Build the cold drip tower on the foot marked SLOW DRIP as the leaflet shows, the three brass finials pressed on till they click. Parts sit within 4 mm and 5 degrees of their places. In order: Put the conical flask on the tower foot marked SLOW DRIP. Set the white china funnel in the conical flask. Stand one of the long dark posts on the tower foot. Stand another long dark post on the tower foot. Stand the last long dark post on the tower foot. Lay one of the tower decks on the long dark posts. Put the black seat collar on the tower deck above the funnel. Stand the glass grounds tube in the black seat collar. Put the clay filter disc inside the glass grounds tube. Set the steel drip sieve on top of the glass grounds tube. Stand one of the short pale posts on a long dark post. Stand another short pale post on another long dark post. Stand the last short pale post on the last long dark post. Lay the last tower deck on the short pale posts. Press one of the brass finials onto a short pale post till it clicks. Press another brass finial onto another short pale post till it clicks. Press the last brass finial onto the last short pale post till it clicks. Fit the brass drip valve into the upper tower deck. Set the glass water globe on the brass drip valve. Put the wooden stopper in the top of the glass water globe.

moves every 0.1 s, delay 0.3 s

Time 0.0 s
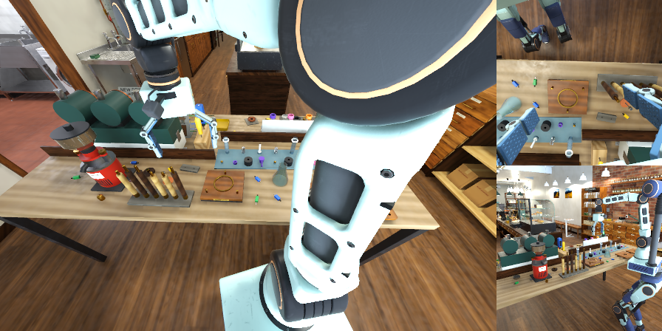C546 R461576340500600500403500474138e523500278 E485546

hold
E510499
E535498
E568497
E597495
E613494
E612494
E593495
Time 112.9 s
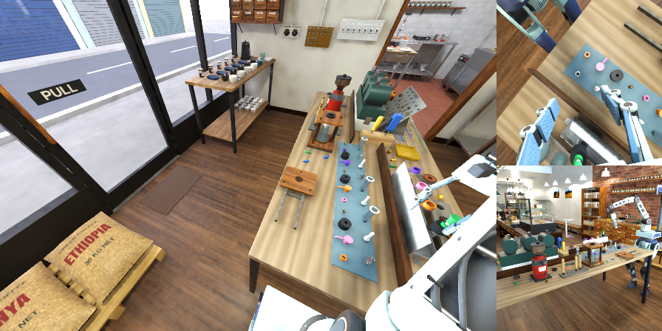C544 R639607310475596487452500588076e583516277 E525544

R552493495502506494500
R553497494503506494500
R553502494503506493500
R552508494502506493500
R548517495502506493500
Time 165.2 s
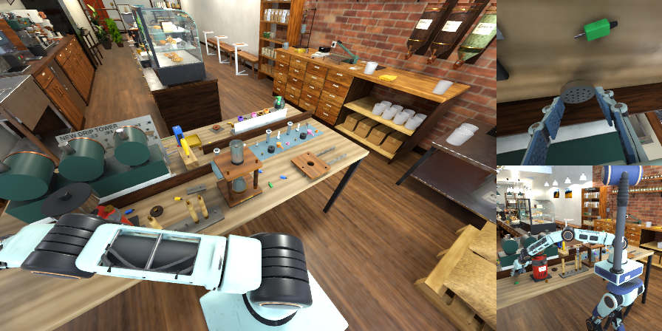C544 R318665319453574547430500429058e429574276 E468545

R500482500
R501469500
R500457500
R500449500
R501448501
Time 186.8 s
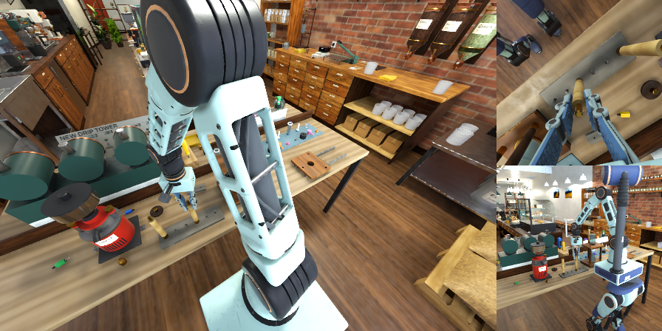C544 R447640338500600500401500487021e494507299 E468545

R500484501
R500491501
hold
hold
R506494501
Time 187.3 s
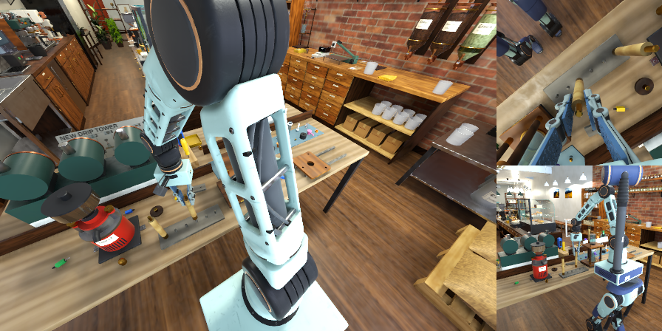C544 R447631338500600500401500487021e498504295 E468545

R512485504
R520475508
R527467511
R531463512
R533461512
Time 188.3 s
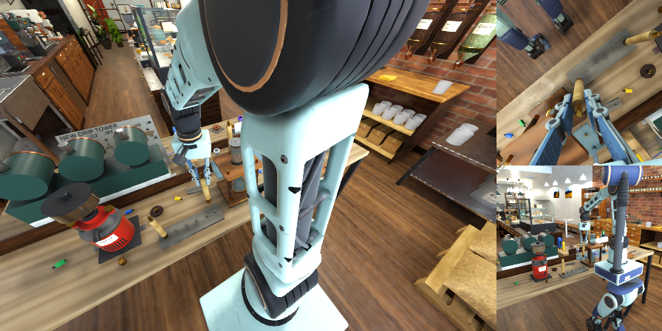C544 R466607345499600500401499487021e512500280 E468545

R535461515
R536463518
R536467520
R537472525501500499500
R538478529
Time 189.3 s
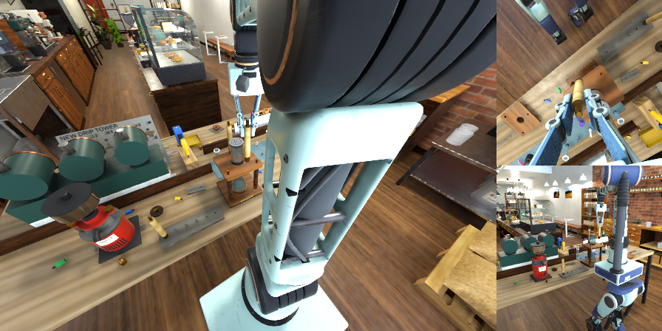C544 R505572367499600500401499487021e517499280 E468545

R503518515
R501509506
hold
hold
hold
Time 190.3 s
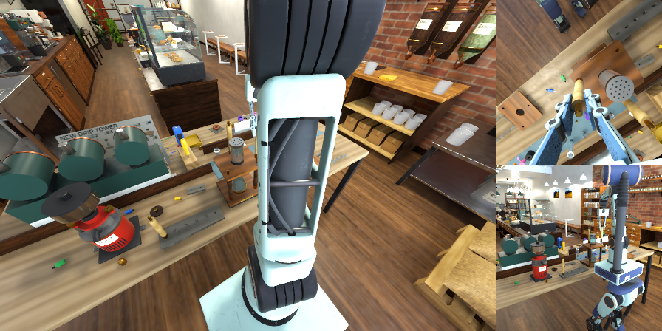C544 R514584383500600500401500487021e515502296 E468545

R500504500
R500505500
R500505500
R500504500
R500504500
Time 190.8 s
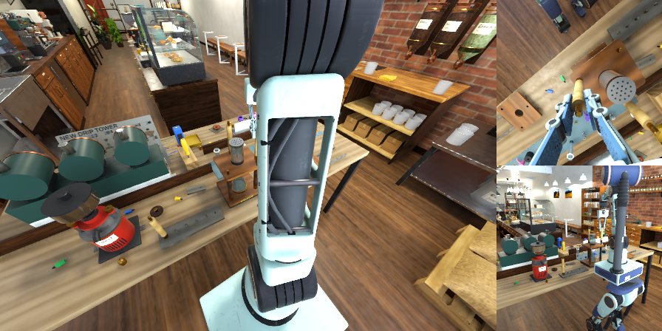C544 R514587383500600500401500487021e515503296 E468545

R500505500
R500505500
R500504500
R500504500
R500505500
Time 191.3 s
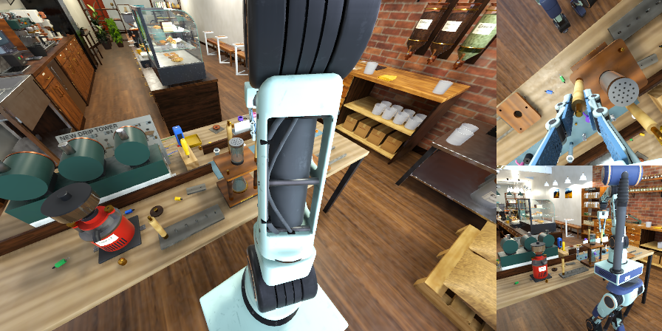C544 R514590383500600500401500487021e514503296 E468545

R500505500
R500504500
hold
hold
R500501499500500500513
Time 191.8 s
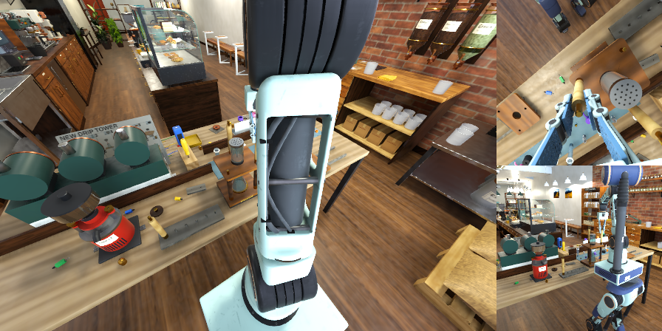C544 R514592383500600500401500487021e514503297 E468545

hold
R500501500
hold
R500499500
R500493500
R500484500
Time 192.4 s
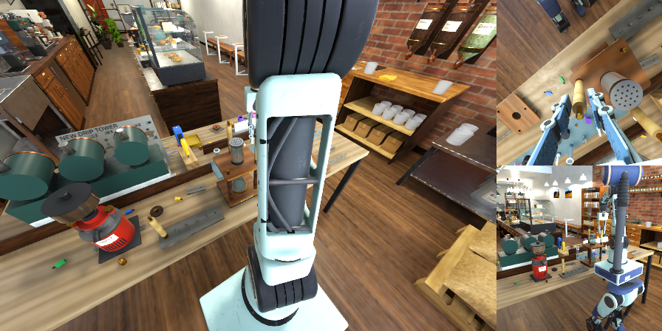C544 R514593383500600500401500487034e514503297 E468545

R500473499
R497465497500499500506
R488460492
R477461486
R469466480499499500500
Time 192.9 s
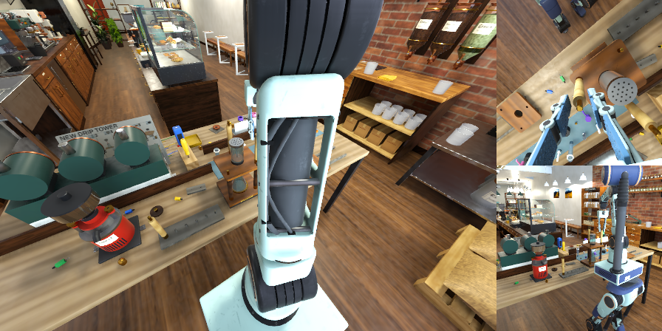C544 R514586383500600500401500487034e515502296 E468545

R465473477499498500500
R461487475
R458502473500499500500
R458514473500498500500
R460519474
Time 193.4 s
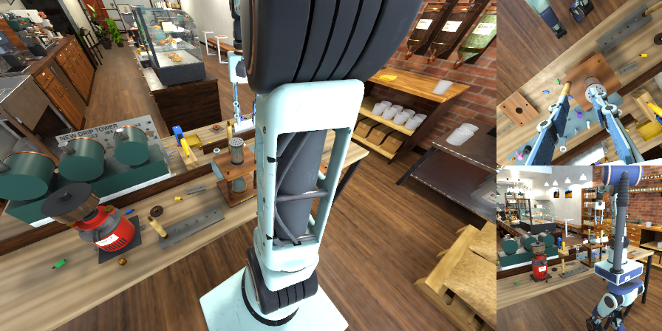C544 R501567375500600500401500485040e514501288 E468545

R461523475499498501500
R461526476
R462528476
R463529477500498500500
R464530477
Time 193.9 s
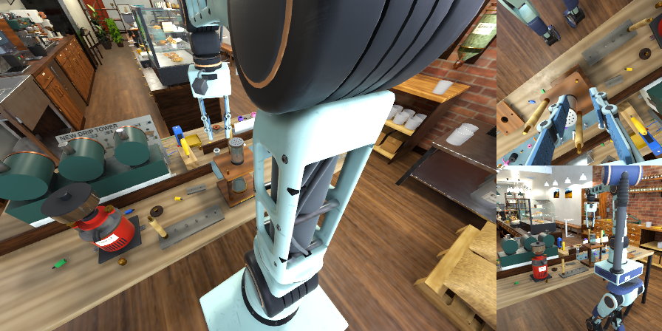C544 R479573360500600500402501482040e514499280 E468545

R465530478500499501500
R466530478499499501500
R466530477499498501500
R465531477
R465531478500499501500
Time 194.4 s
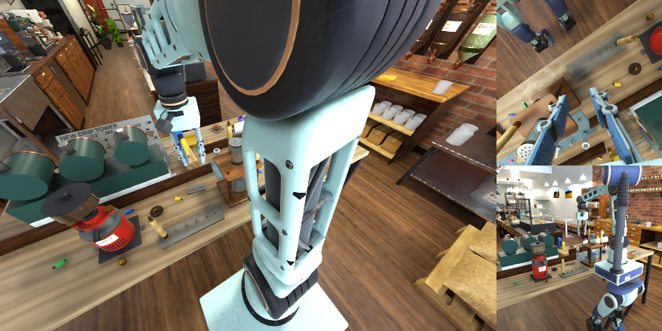C544 R458590348501600501402501479040e511500280 E468545

R465531478500498501500
R465531478
R465531477500499501500
R465530478500499501500
R467528479500498501500
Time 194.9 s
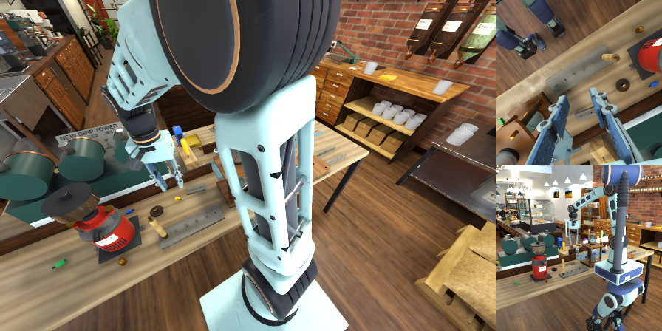C544 R439607335501600500403501476040e503502286 E468545

R470526480e477510513
R478519485
R485513491
R493506495
R498502499
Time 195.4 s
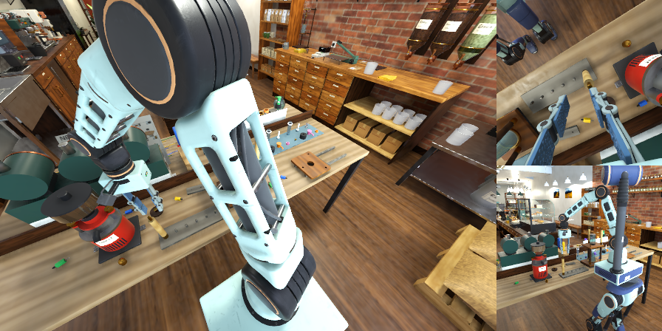C544 R421623323501600500403501474040e489507294 E468545

hold
hold
hold
hold
R501508500
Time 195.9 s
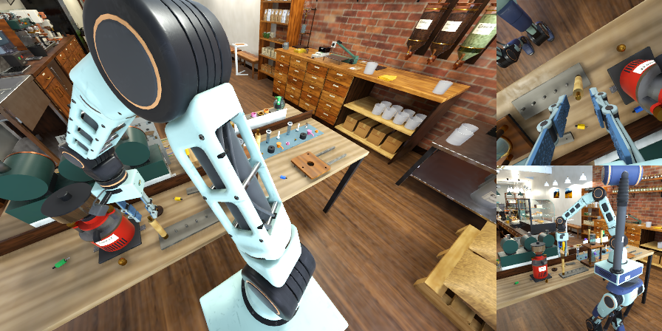C544 R417627321500600500403500474040e486509295 E468545

R502517501
R502525501500499499500
R501527501
R501524500500500500500
R501517500
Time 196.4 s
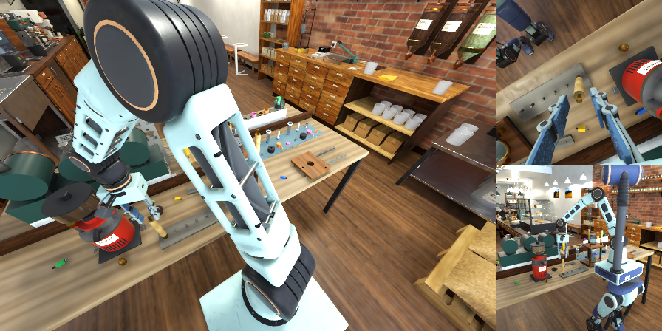C544 R417632321500600500403500474040e484509296 E468545

R500508500
hold
hold
R500499500500500500470
R500500500
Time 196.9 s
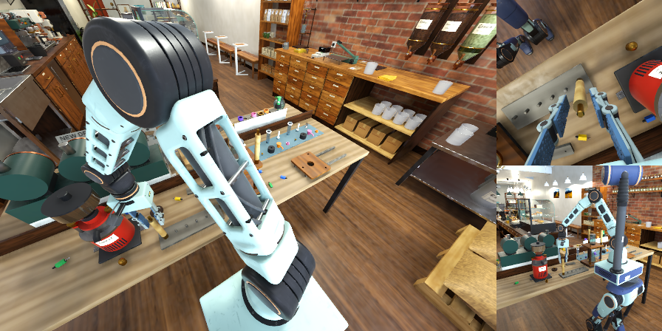C544 R418641321501600500404500473040e479513299 E468545

hold
hold
hold
hold
R500499500
R500494500
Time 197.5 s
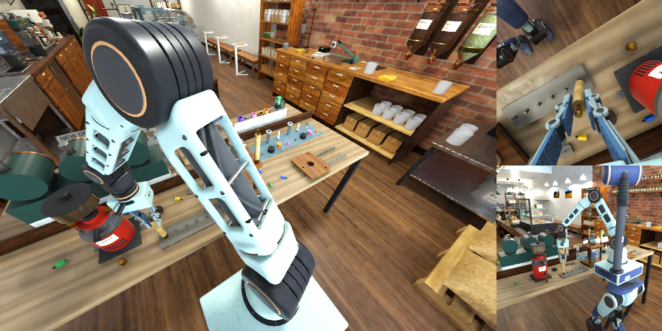C544 R418641321501600500404500473021e479513299 E468545

R500488500
R500484500
R500482500
R500482500
R501485500
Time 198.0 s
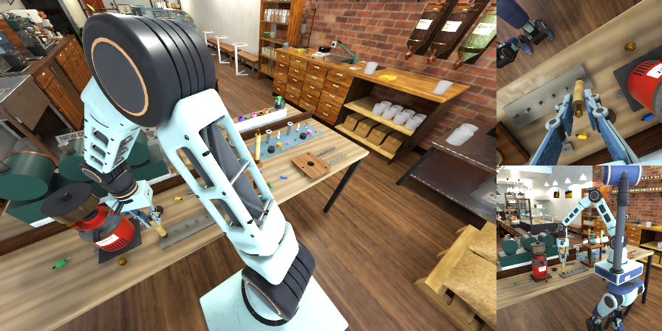C544 R418639321500600500404500473020e481512298 E468545

R500491500
hold
hold
hold
R505495504
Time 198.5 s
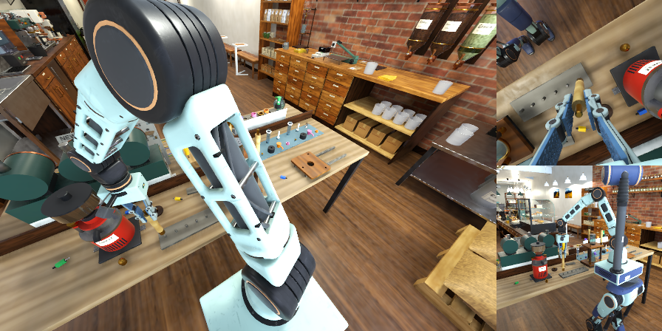C544 R418631321500600500404500473020e484509296 E468545

R511488508
R520480513
R526474517
R530470520
R532468522
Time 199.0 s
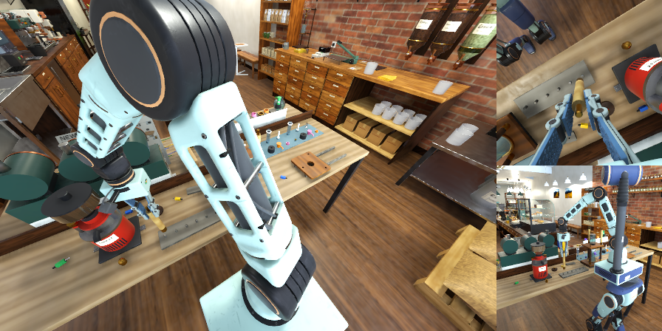C544 R421627323500600500404500473020e487508295 E468545

R533467522
R533468522
R533468522
R533468523
R533469523
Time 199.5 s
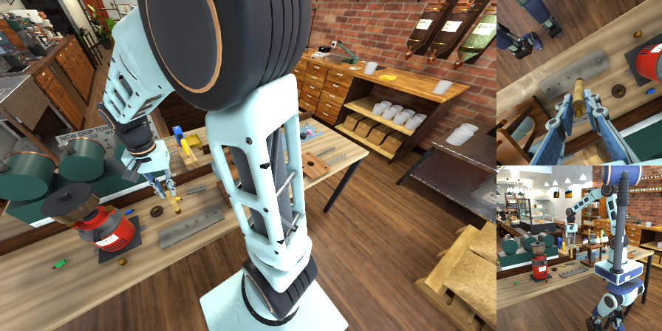C544 R438610335500600500404500473020e501503289 E468545

R534471523
R535472524
R537474525
R538476526501501500500
R538480526
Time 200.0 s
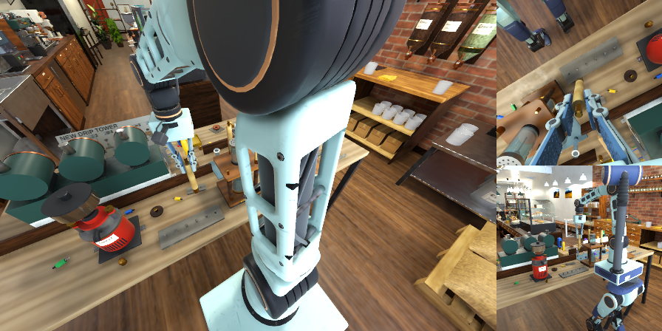C544 R456593347500600499404500473020e510500282 E468545

R538486525
R535494524
R527500519
R517504512
R508504506
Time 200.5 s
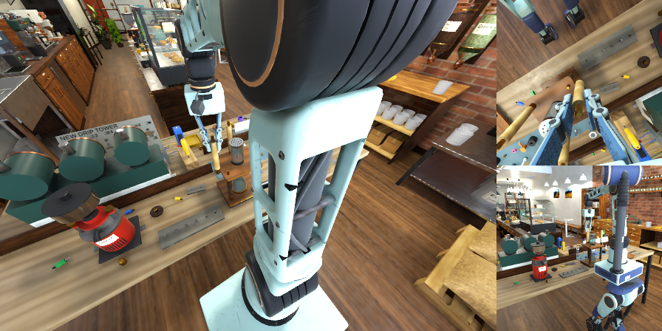C544 R477583361499600500403499474020e513500281 E468545

hold
hold
hold
hold
hold
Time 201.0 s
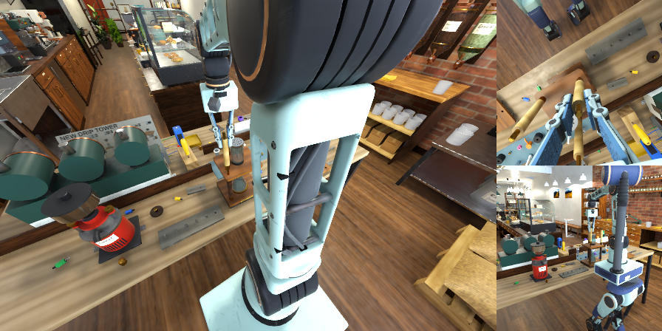C544 R484584366500600500403500474020e514500284 E468545

R500501499
R500504499
R500505499
R500505500
R500504500
R500504500
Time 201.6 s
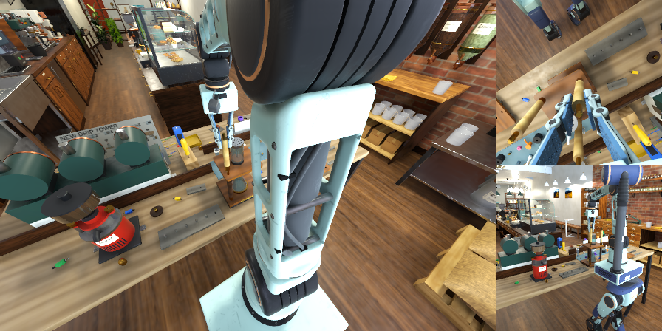C544 R484585366500600500403500474020e514500284 E468545

R500505500
R500505500
R500505500
R500504500
R500504500
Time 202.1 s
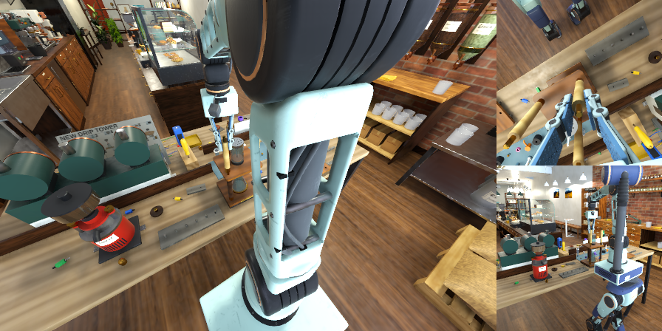C544 R484588366500600500403500474020e513500284 E468545

R500505500
R500505500
R500505500
R500504500
R500504500
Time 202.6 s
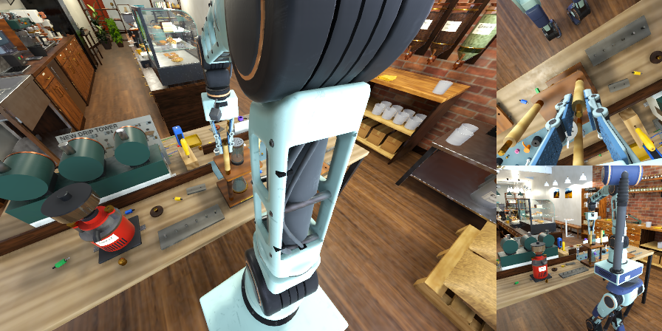C544 R484591366500600500403500474020e513500285 E468545

hold
R500501499
hold
hold
R500501500499500500513
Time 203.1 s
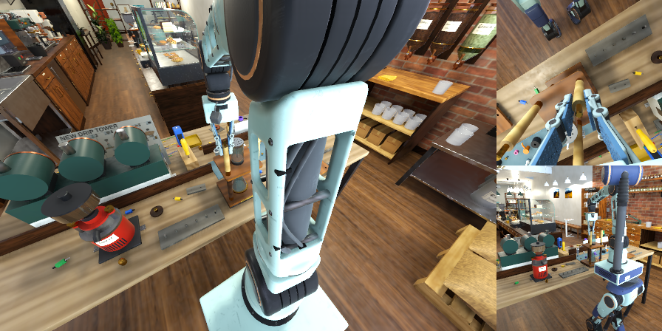C544 R484592366500600500403500474020e513500285 E468545

hold
hold
hold
R500499500
R500493500
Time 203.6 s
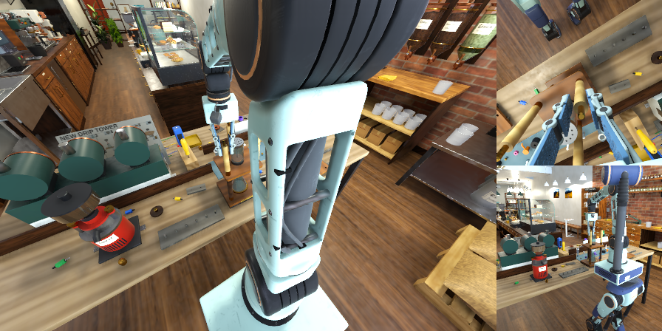C544 R484593366500600500403500474033e513500285 E468545

R500485500
R501473500
R501465501500499500540
R503464504500499500540
R505470507500498500540
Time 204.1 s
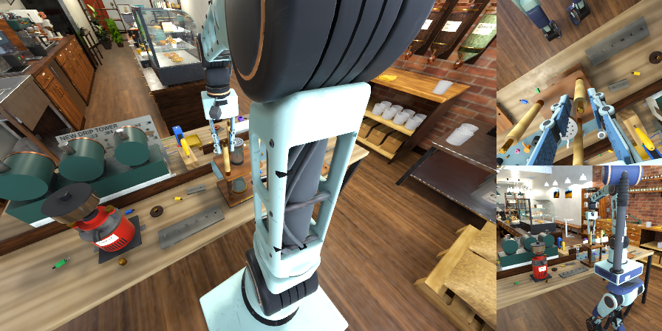C544 R484588366500600500403500474033e513500285 E468545

R506478509500498500538
R507484510500498500500
R511488515500497500500
R516491521500496499500
R516495520499497499500
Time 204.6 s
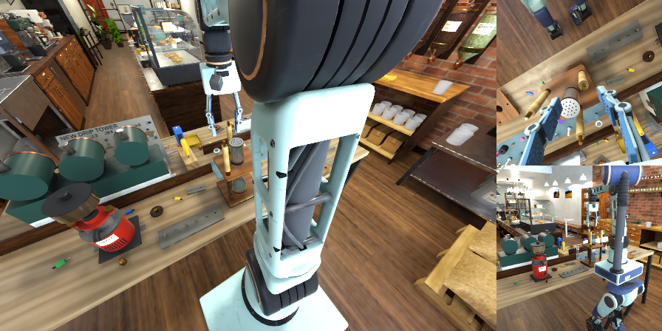C544 R486572369499600500404500471073e514500284 E468545

R513499516500498500500
R517502518500498500500
R523505524500497500500
R525507527500497500500
R524507523501497500500
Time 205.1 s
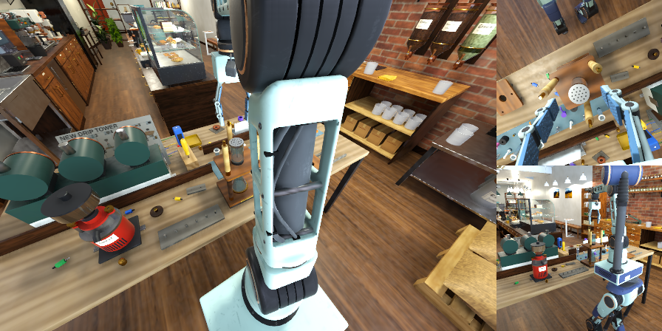C544 R494568378500600500406500466078e513502292 E468545

R519506517
R516506513501499500500
R519508516500498499500
R527511520500498499500
R533514524500498500500
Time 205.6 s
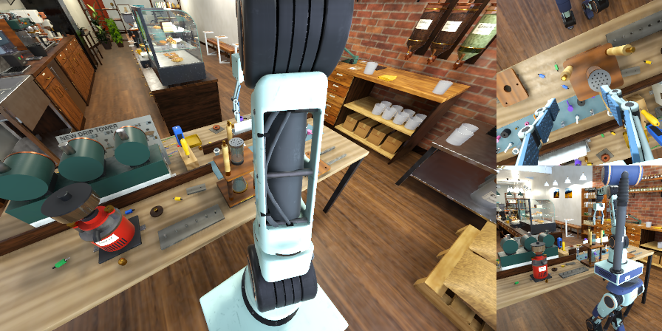C544 R506572390499600500408499462078e513505302 E468545

R535515523500498500500
R529513517501498500500
R521510512
R518508510501499499500
R521510511500499499500
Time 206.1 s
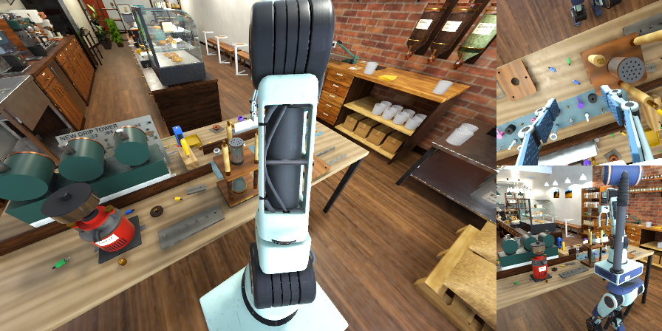C544 R522579401500600499409499458078e516509313 E468545

R529516515500498500500
R537521517
R538522516500498500500
R535521513
R526516509
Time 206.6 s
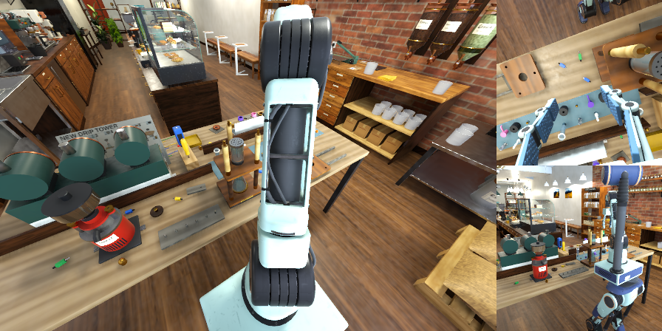C544 R535585408500600499410499455078e520514321 E468545

R519512506501499499500
R518513506
R523517507
R531524508500499500500
R536530509500498500500
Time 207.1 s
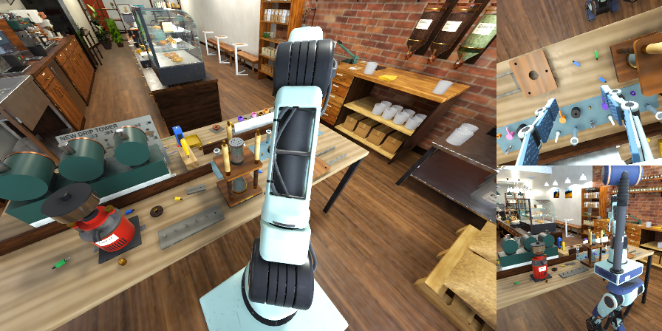C544 R551595414500600499412500453078e527521329 E468545

R535530508
R530528506501499500500
R520520503
R514515502
R514519502500499499500
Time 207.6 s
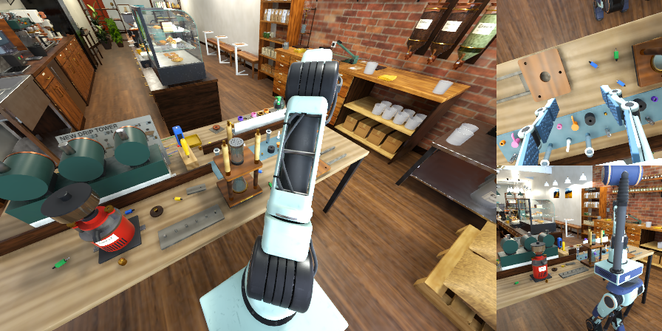C544 R568609418500600499413499451078e535530336 E468545

R518527503
R522537503
R522545502
R520549502500499500500
R518549502
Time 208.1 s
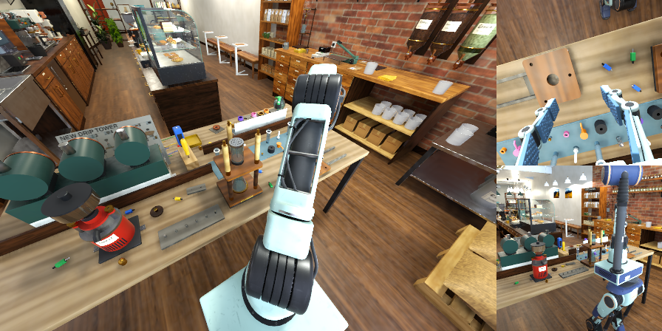C544 R578622420500600499413500450078e541536341 E468545

R515547502
R513544501
R509533500
R506521500
R503509500501499499500
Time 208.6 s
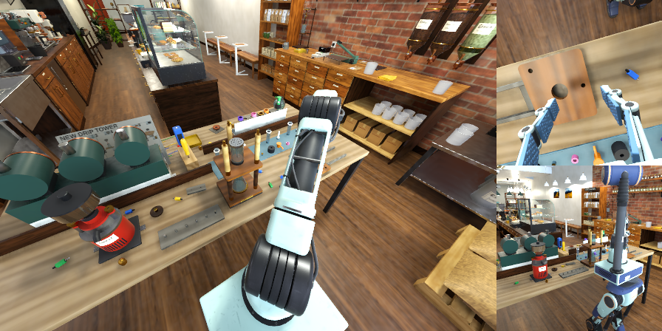C544 R587648420500600499414499449078e548550347 E468545

R501503500
hold
hold
R497504502
R494510503500501501500
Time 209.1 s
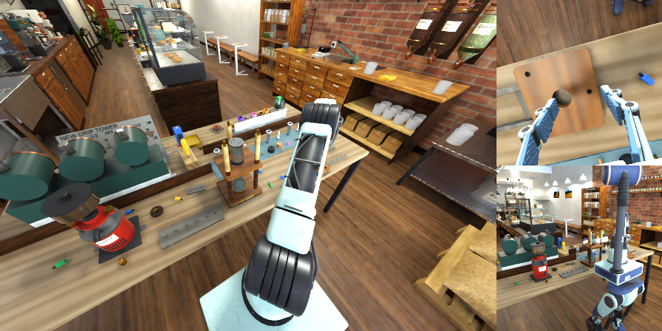C544 R590656420500600499414500449078e550555348 E468545

R494517503
R496521502501500500500
R497522501
R499520500
R500517500
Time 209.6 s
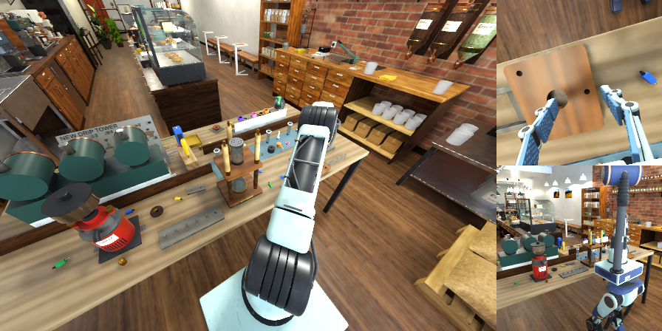C544 R588662421500600500414500449078e550557349 E468545

R500512500
R500506500
hold
hold
R500499500500500500472
